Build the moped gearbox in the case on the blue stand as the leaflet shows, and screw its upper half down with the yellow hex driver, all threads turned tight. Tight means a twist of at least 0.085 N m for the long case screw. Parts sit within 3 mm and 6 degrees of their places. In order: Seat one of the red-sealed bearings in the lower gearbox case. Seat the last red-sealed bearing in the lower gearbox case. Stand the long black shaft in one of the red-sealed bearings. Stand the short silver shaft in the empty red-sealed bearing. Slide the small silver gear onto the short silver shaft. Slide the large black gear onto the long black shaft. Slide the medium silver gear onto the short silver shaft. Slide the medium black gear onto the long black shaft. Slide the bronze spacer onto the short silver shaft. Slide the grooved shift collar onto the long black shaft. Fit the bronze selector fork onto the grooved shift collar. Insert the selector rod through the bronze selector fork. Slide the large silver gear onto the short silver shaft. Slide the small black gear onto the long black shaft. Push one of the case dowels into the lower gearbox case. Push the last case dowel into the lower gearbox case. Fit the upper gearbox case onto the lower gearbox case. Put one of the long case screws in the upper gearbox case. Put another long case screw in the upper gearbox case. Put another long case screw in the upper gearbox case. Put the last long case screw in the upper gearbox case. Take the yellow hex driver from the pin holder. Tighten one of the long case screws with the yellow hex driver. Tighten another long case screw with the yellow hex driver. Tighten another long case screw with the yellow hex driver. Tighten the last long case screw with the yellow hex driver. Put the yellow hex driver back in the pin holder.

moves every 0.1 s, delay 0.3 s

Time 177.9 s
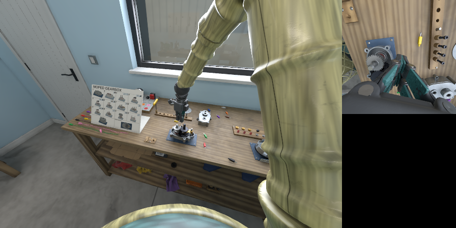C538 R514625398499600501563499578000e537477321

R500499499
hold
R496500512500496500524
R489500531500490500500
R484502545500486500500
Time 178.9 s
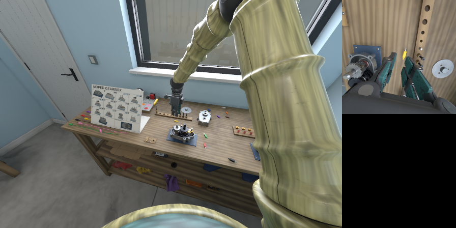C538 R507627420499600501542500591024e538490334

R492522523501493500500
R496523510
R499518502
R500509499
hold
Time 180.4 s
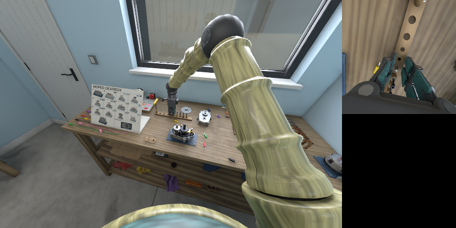C538 R501644436499600501527499596024e535509348

hold
R500500500500500500476
hold
hold
hold
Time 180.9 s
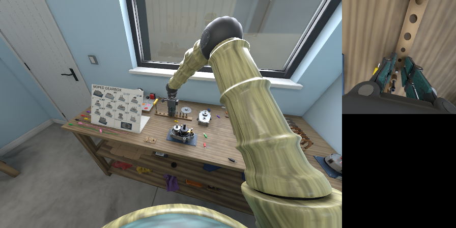C538 R501644436499600501527499596010e535509349

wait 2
R500498500
R500490500e505495498
R499480500
R500469499
R500463496500498500500
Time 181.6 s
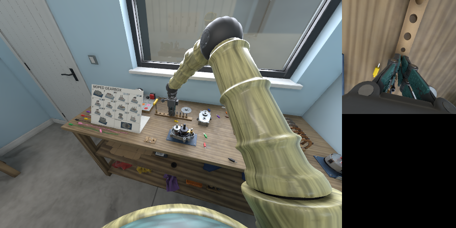C538 R501643436499600501527499596006e536509348

R501462487500493500500
R503469475500488500500e516472481
R504477464500483500500e521471479
R504483455499478500500e523471477
R503487451499476500500e522473477
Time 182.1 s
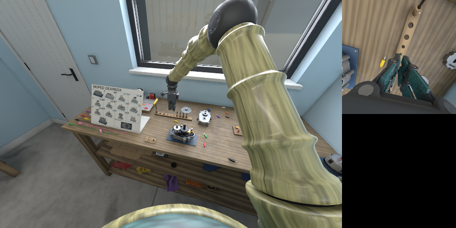C538 R502626432499600502520498598006e540496340

R502487450499476500500e522474476
R502487450499476499500e523477476
R502488450499476499500
R504491450499475500500
R507493451499475500500e528484479
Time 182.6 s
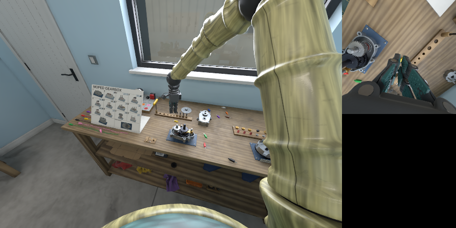C538 R503617405499600502474498596006e552481326

R511497451499475500500e530487481
R515502452499475500500e530491483
R518510456499476500500e528495488
R520517461499479499500e524499493
R520525469499483499500e516503501
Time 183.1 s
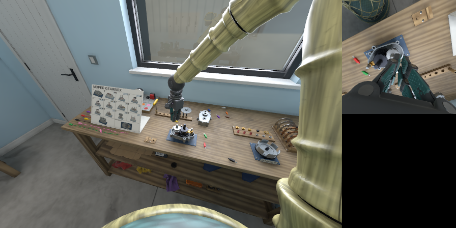C538 R507614381499600501437498577006e566472314

R518529477500487500500e508506507
R511528486500492500500e499507511
R505523493500496500500
R501513498
hold
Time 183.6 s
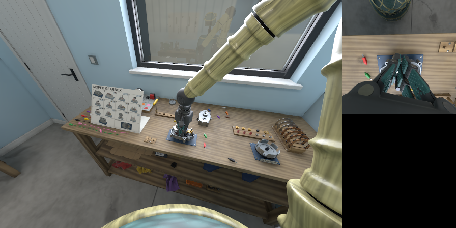C538 R517626363499600501415498552006e573474315

hold
hold
R500502500
R500503500
R500504500
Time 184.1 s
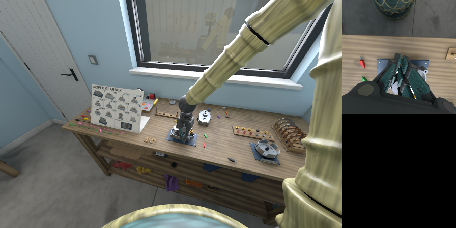C538 R517631362499600501414498550006e571475317

R500505500
R499506500
R499505500
R500505500
R500506500
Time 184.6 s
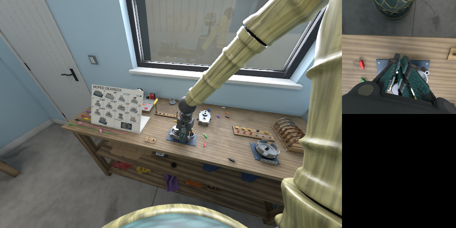C538 R517633362499600501414498551006e570476318

hold
hold
R500500500
hold
hold
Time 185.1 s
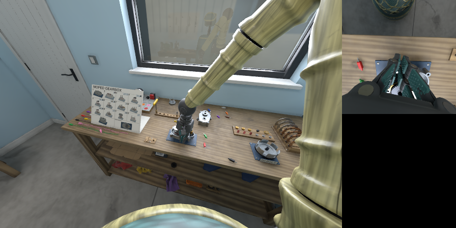C538 R517635362499600501414498551006e568476319

hold
hold
hold
R499500500500500500510
hold
R500500500
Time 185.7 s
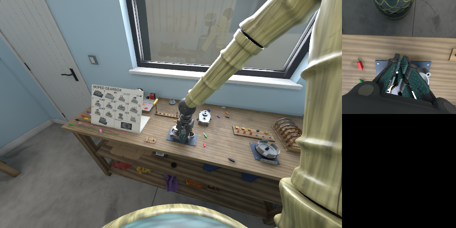C538 R517634362499600501414498551006e569476319

hold
R500498500
R501492503
R502489504
R501493502
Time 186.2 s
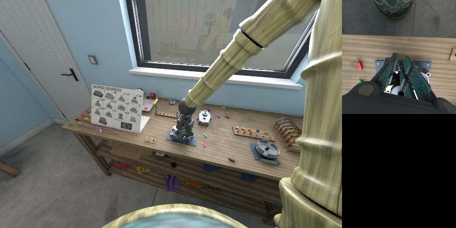C538 R517634362499600501414498551017e569476319

R500498501
hold
hold
R500500499500500499483
hold
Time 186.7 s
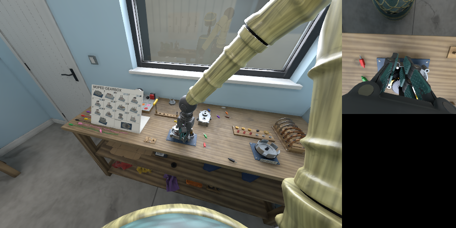C538 R518631364499600501414498550017e571475317

R499499500500500500500
hold
R500501500
R500504500
R500506500
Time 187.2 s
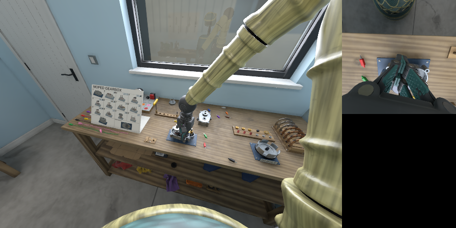C538 R518631363499600501414499550000e571475317

R500507500
R500510500
R500512500
R500513500
R500514500
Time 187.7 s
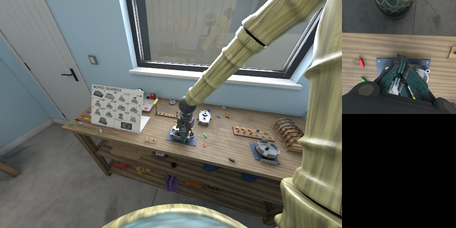C538 R518633364499600501414499550000e569476319

hold
hold
R500503500
R500491500e517500497
R500472500e525493485
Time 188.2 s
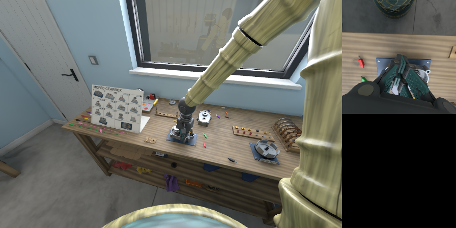C538 R518633364500600502414499551000e567475318

R500458499e525487475
R500470498e516491483
R500490500
hold
hold
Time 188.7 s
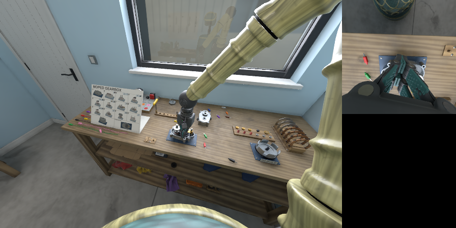C538 R518621364499600501414498551000e577471310

R506487507500499500540
R514476517500499500540
R523483530500498500540
R530495540500497500539e528516510
R532502545500497499500e528521515
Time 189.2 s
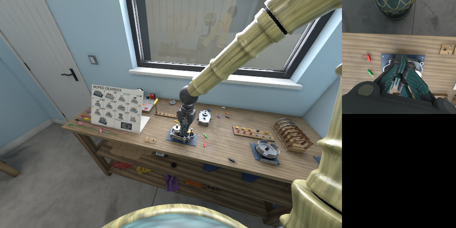C538 R520617366499600501413499550010e583471308

R533504545500497499500e524521516
R533506543501496500500
R532509542501496500500
R532512543500497499500
R532512544500497499500e514525519
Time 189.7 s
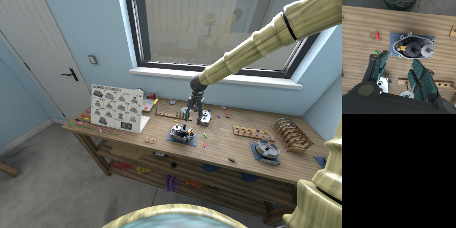C538 R537615388499600500411499545060e597482315

R532512543501497499500e515526518
R532512542501497500500e513526518
R531511541501497500500e510525518
R528510539501497499500e508524517
R523508531501497499500
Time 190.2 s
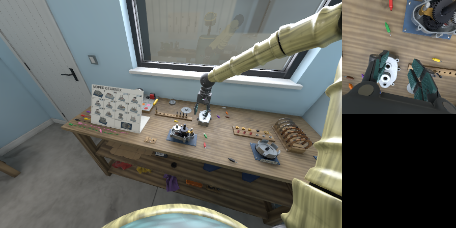C538 R557621413499600500408499539060e605496325

R516506522
R508503512
hold
hold
hold
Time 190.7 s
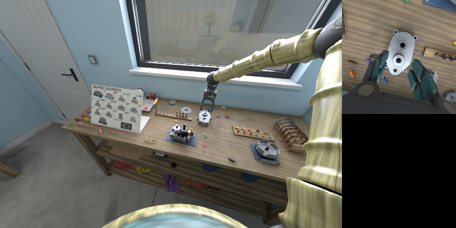C538 R569626428500600500406500535060e608506332

R499499500
hold
hold
R498499500
hold
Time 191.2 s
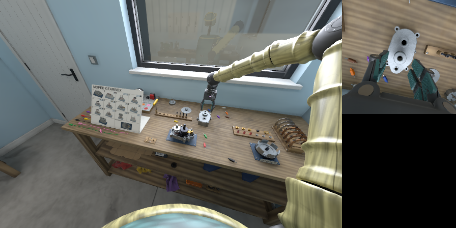C538 R568626428500600500406500535060e608506332

hold
hold
R499506499
R498513499
R498520499
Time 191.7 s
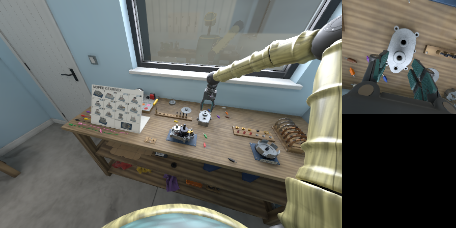C538 R568626428500600501406500535060e607506332

R498522499
R499518499
R500512499e503507503
R500507499e504505501
Re502502500
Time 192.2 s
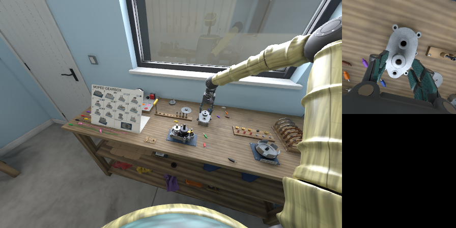C538 R567635427500600500406500535060e606509335

hold
hold
R499499500500500500460
R499499500500500500460
R499499500500500500460
R500499500501500500460
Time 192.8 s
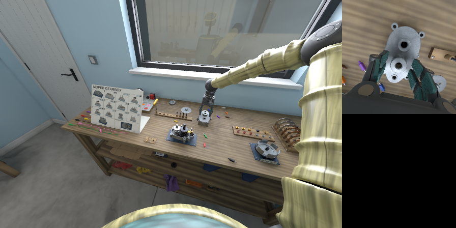C538 R568637427500600501406500535060e607511336

R500499499500500500490
R500499499500499500490
R499499500500499500490
hold
R499498500
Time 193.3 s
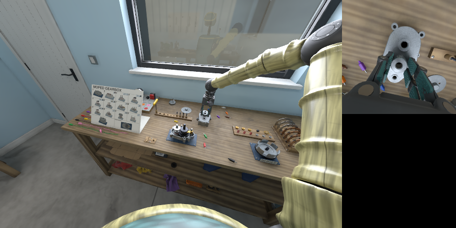C538 R567637427500600501406500535038e607510336

R500489500
R500477500
R499462499500501500500
R497452497500502500500e503480483
R489454489500509500500
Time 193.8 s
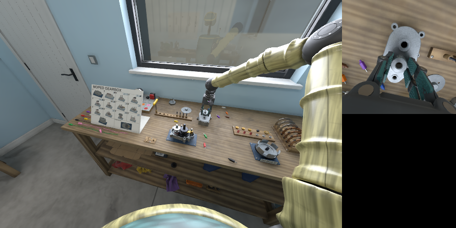C538 R568633427500600501406500535038e607508334

R481461480500517500500
R472469471500524500500
R466474465500529500500e474464479
R464477463499532500500e470464477
R464478462499533501500e465464476
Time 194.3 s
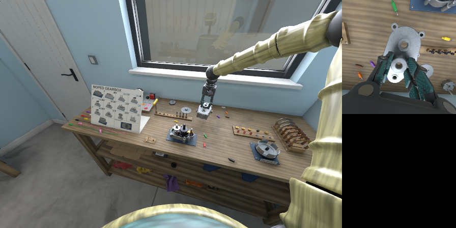C538 R558611418499600502420499560038e602493324

R464479462499533501500e462465474
R464481462499533500500e459466474
R463487461499533500500e455470475
R462494461500534500500e452473475
R463498461500533501500e450477475
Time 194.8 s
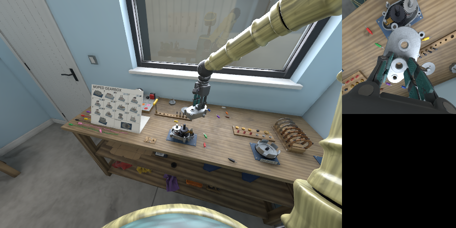C538 R538600398499600501471499596038e582473310

R466499464499531501500e453481476
R475502473499523501500e464489484
R484504484499515500500e477495492
R493504492
R498501498500502500500
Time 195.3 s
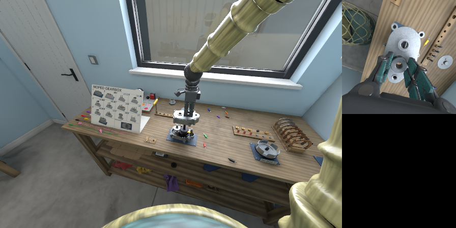C538 R521601380499600501524499597038e557462298

hold
hold
R499504499500501501500
R499511499
R500518500
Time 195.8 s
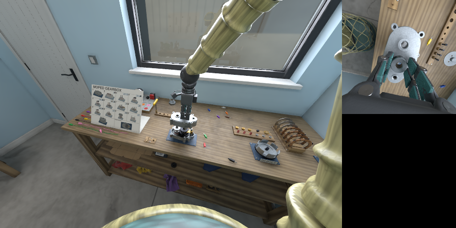C538 R520602379499600501528499596038e554461297

R500520500
R500519500
R500514499
R500507499
hold
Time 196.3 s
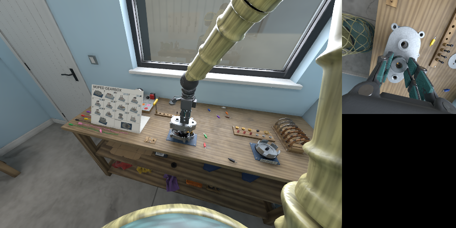C538 R520611379499600501529500596038e552464303

R499498500
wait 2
R500501499
R500503499
R500504500e501503505
R499504500e502503505
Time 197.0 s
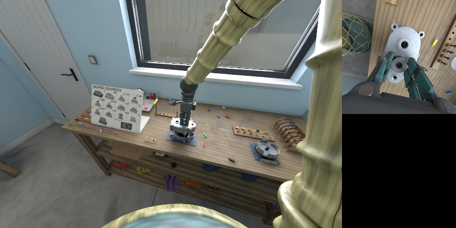C538 R520614379499600501529499596038e551465305

R499504499
R500504499
R500503499
R499504500
R499504500
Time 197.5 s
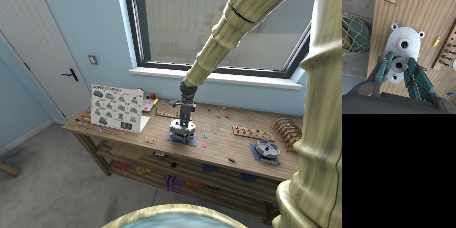C538 R520617379499600501529499596038e550467307

R500504500
R500504499
R500504499
R499504499
R499504499
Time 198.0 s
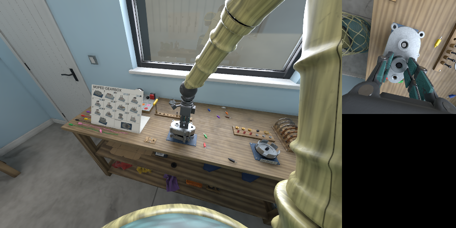C538 R520620379499600501529499596038e550468309

R499504500
R499504500
R500504499
R500503499
hold
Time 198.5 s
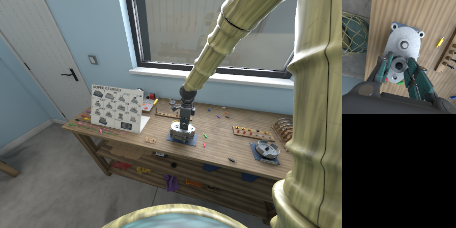C538 R520623379499600501529499596038e548469311

R499501499
hold
hold
R500498500
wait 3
R499500500500500500516
hold
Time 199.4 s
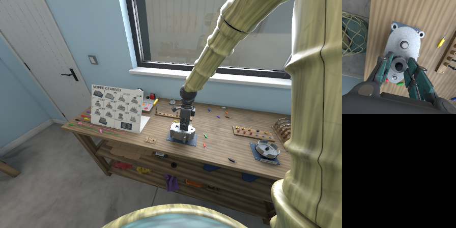C538 R520624379499600501529500596038e548470312

hold
hold
R500497499
R500489499
R500482501
R502477509
